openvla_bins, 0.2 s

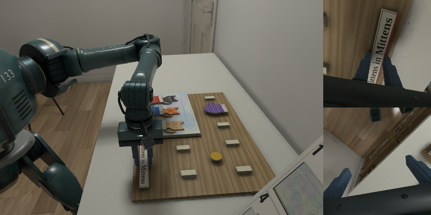R -326 25 273, 3 85 53, 51 -46 72, 110. L -50 146 635, 3 85 53, -100 6 -4, 25. Base. Camera 1290, -3 -85 -53

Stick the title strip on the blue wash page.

128 128 128 128 128 128 255 128 121 125 128 128 128 40 128 128 128
